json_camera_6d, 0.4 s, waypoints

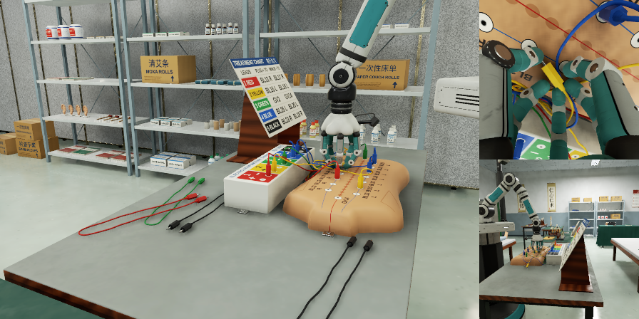R 289 10 1126, 4 96 28, -76 21 -61, 32, tips 0 -41 147, 20 -6 147, 8 12 147, -10 13 147, -19 -6 147. Base. Camera 395, -1 -96 -27
{"arm": {"position": [0.289, 0.010, 1.126], "rotation": [0.648, 0.194, -0.736, -0.761, 0.210, -0.614], "gripper": 0.032, "thumb": [0.000, -0.041, 0.147], "index": [0.020, -0.006, 0.147], "middle": [0.008, 0.012, 0.147], "ring": [-0.010, 0.013, 0.147], "little": [-0.019, -0.006, 0.147]}, "base": [0.000, 0.000, 0.000]}

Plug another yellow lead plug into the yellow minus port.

{"arm": {"position": [0.289, 0.004, 1.125], "rotation": [0.649, 0.193, -0.736, -0.760, 0.212, -0.614], "gripper": 0.030, "thumb": [0.000, -0.041, 0.147], "index": [0.020, -0.006, 0.147], "middle": [0.008, 0.012, 0.147], "ring": [-0.008, 0.011, 0.147], "little": [-0.020, -0.006, 0.147]}, "base": [0.000, 0.000, 0.000]}
